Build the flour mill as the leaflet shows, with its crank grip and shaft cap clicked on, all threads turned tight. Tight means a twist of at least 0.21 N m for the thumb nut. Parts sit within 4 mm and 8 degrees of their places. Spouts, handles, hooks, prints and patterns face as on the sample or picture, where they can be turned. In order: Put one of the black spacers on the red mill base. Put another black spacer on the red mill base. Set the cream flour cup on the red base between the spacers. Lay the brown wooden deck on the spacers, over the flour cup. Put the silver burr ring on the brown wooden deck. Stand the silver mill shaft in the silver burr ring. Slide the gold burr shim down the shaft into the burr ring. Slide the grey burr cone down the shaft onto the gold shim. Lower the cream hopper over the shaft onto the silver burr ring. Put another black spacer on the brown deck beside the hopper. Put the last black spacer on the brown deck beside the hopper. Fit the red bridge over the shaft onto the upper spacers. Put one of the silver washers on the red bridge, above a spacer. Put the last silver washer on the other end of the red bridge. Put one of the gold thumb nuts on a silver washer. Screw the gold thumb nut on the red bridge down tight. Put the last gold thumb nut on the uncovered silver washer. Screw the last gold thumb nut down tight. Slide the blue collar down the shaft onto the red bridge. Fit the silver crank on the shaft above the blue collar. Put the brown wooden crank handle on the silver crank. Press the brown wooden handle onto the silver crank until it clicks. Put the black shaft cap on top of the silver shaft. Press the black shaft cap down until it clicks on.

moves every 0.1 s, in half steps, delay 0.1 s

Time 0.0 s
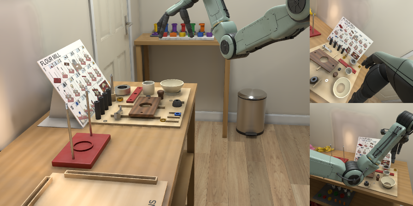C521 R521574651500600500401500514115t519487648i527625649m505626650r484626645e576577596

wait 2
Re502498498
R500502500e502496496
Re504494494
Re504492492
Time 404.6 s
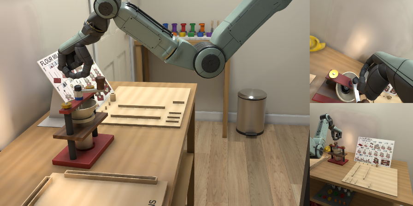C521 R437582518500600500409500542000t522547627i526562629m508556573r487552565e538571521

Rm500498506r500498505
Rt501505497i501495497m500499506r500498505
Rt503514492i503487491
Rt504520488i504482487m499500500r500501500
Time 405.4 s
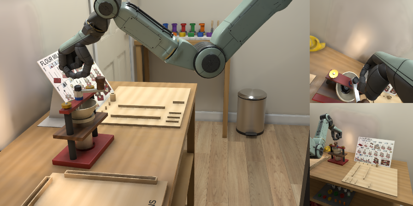C521 R437582518500600500409500542000t521548627i525562629m508553578r487551568e538571521

Rt501499500i501501500m500501497
Rm500501500r500500501
Ri500501500m500500504r500499504
Rt501505498i501495498m500499506r500498505
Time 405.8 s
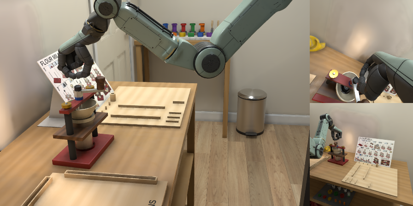C521 R437583518500600500409500542000t522547627i526563630m508554576r487552567e538571521

Rt502512493i502489493
R500502500t501507495i501493495m500499503r500499503
R500504500t500493502i500508500m500499504r500499505
R500504500t500482502i498521502m500498505r500499507
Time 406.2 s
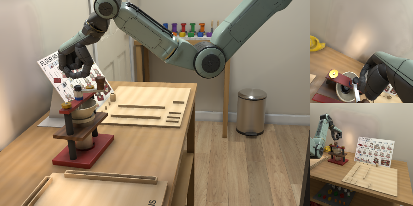C521 R437583518500600500409500542000t522548626i526562628m508552581r487550572e538571521

R500504500t500481503i498523503m500500507r500499506
R502506500t500486502i498514501
R502510498t500495500i499504500r500500502
R502510498t500499500
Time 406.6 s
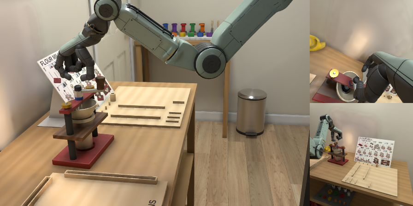C521 R437584518500600500409500542020t522529629i524584631m508552589r487548579e539571521

R502510498i499499500
R502510500t500501500
R502510500
R500512500i500499500
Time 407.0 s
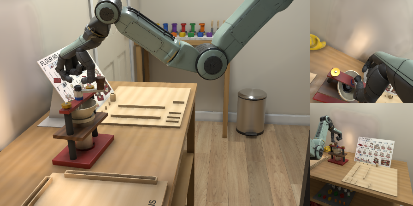C521 R437586518500600500409500542020t522529628i523584630m508552589r487549580e540572521

R500518498
R500520498
R500518500t500501500i500499500
R502512502
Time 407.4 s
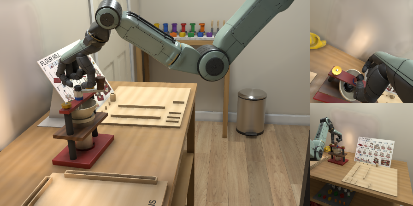C521 R437590518500600500409500542019t522530628i523583630m508552589r487549580e541573521

R502506502
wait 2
Rt500502500i500498500
Rt500504500i500495500
Rt500504500
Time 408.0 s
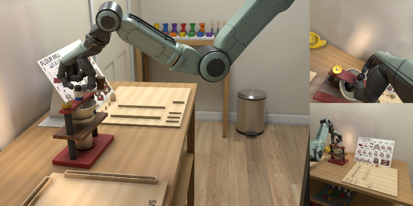C521 R437591518500600500409500542017t522531628i523582630m508552589r487549580e542574521

Rt500503500i500495500
Rt500502500i501495500
Rt500502500i501495500
Rt500503500i501495500
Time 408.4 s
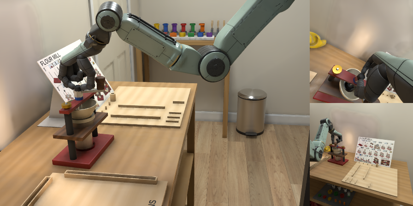C521 R437591518500600500409500542009t522535629i524575631m508552589r487549580e542574521

Rt500500499i500499499
Rt501505498i501494497m500500498r500500497
Rt502511495i502489494m500500496r500500496
Rt501513494i502487493
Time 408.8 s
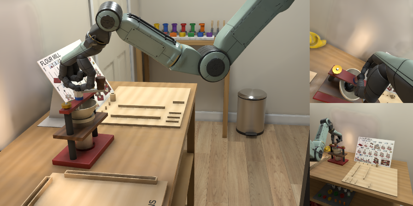C521 R437591518500600500409500542008t522536628i524573630m508552589r487549579e542574521

Rm500500496r500500497
Rt501514495i502486494m500500496r500500497
Rm500500496r500500497
Ri503486493m500500496r500500497
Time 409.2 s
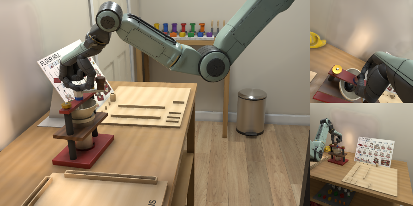C521 R437592518500600500409500542006t522537628i524572630m508552583r487549575e542574521

Rm500500496r500501497
hold
R500500498m500501497r500501497
hold
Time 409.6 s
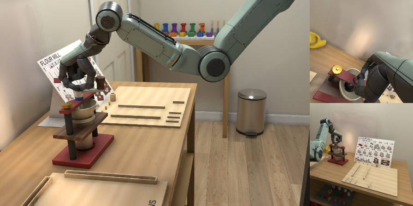C521 R437591518500600500409500542006t522538628i525572631m508552578r487550571e542574521

hold
R500496498m500501499r500501498
R500492498
R500490498
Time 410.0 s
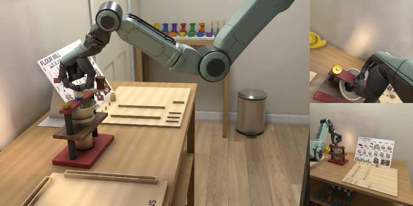C521 R437591518500600500409500542006t522537628i525572631m508554576r487551568e542574521

R500488498
hold
hold
hold
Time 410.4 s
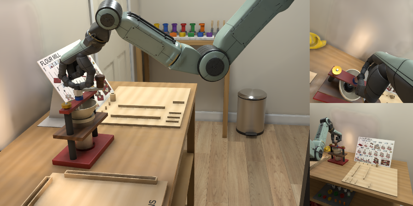C521 R437590518500600500409500542007t522538628i525572631m508554576r487551567e541574521

hold
hold
Rt503514494r500501500
hold
hold
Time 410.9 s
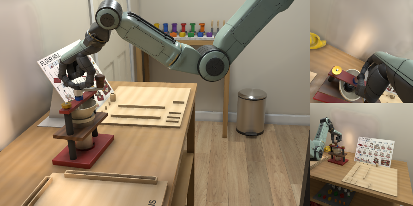C521 R437590518500600500409500542007t522537629i525572631m508554576r487552567e541574521

R500498500500506500500
R498500500500512500500
R498504500
R498508500
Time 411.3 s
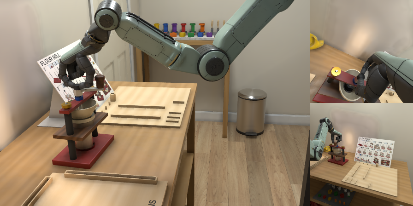C521 R437590518500600500411500546007t522538628i525572631m508554576r487552567e541573521

hold
hold
hold
R500500498500498500500
R500500498500494500500
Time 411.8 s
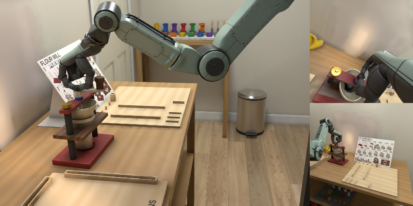C521 R437591518500600500411500546007t522538628i525572631m508554576r487552567e541573521

hold
hold
Rt502510496i501489495
Rt501504499i500496499
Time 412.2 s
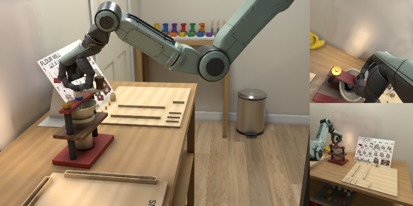C521 R436591518500600500410500544006t522538628i525572631m508554576r487552567e541574521

R500502500t500499500i501500500
Ri501500500
Ri500501499
Rt500499500
Rt500496500i499503499
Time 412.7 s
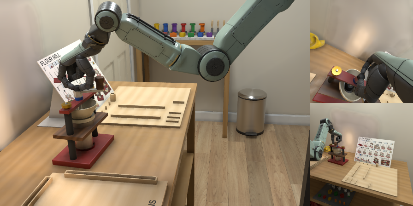C521 R436591518500600500410500544009t522536629i525574631m508554576r487552567e541574521

R500498500t500492501i499508500m500499504r500498504
R500488500t500490501i498511500m500499507r500497507
R500472500t500491500i498511500m500500507r500497508
R498448504t500495499m500500507r500499507
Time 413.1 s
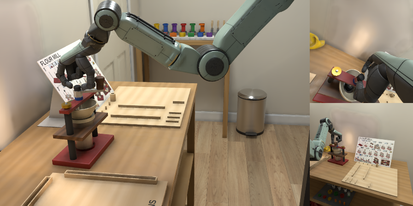C521 R436590518500600500410500544023t522527629i523584631m508553581r487549573e541573521

R495430510t500499500i499502500m500499506r500500505
R486432527t500501500m500499505r500500503
R479444541r500500502
R478460537
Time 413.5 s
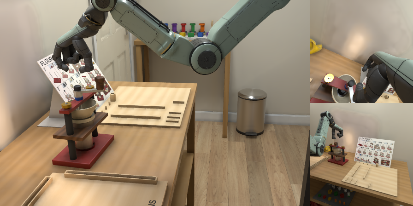C521 R434576522500600500410500544027t522524629i522588631m508552588r487548579e535568522

R486476525
R495490510
hold
hold
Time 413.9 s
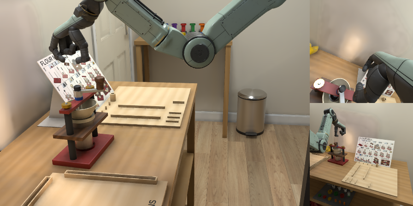C521 R432572526500600500410500544026t522525629i522588631m508552589r487549580e531564524

hold
hold
hold
R500498500
hold
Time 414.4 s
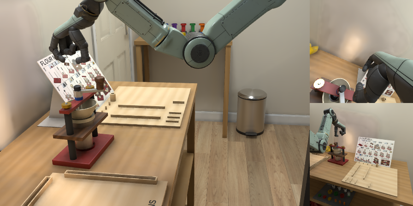C521 R432572526500600500410500544026t522525629i522588631m508552589r487549580e531564524

hold
hold
hold
hold
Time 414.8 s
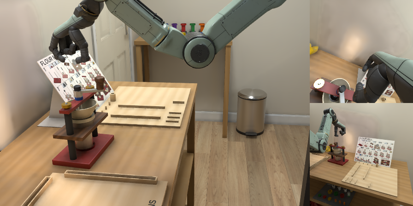C521 R432572526500600500410500544026t522525629i522588631m508552589r487549580e531564524

hold
hold
hold
hold
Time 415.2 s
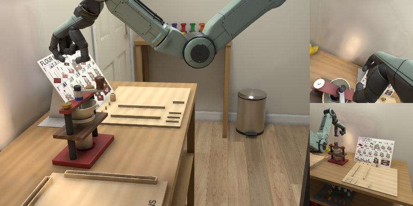C521 R432572526500600500410500544026t522525629i522588631m508552589r487549580e531564524

done
